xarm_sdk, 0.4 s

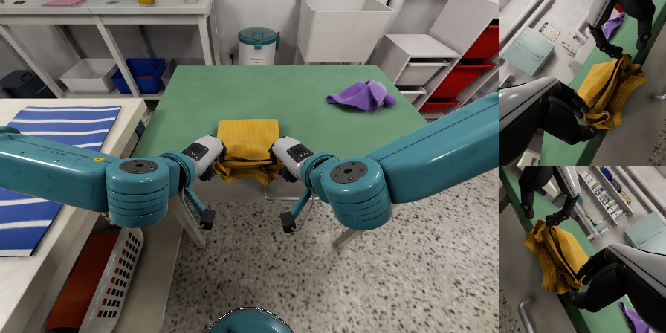R 479 -74 869, 38 0 -93, 84 41 34, 25, tips 15 27 124, 21 66 126, 4 67 125. L 483 82 868, 38 0 -93, -85 40 -34, 24, tips 15 -27 124, 21 -67 125, 4 -66 126. Base. Head 0 52. Camera 203 0 1221, 62 0 -78, 0 -100 0
right.set_servo_cartesian([479.2, -74.0, 868.7, 159.8, 9.0, 112.8])
right.set_gripper_position(220)
right.move_thumb(15.0, 26.6, 123.9)
right.move_index(21.1, 66.1, 125.6)
right.move_middle(4.0, 66.7, 125.2)
left.set_servo_cartesian([483.2, 82.2, 868.1, -159.7, 8.8, -112.0])
left.set_gripper_position(214)
left.move_thumb(15.3, -27.3, 124.4)
left.move_index(20.9, -66.6, 125.5)
left.move_middle(3.9, -66.5, 125.7)
base.move(0.0, 0.0, 0.0)
head.move(0.0, 51.7)

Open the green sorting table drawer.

right.set_servo_cartesian([473.2, -75.8, 894.6, 159.8, 9.0, 112.8])
right.set_gripper_position(223)
right.move_thumb(14.9, 26.7, 123.9)
right.move_index(21.1, 66.1, 125.7)
right.move_middle(4.5, 66.6, 124.8)
left.set_servo_cartesian([476.5, 84.1, 893.4, -159.8, 8.8, -111.9])
left.set_gripper_position(219)
left.move_thumb(14.9, -27.0, 124.9)
left.move_index(20.9, -67.1, 125.7)
left.move_middle(3.9, -66.4, 125.8)
base.move(0.2, 0.0, 0.0)
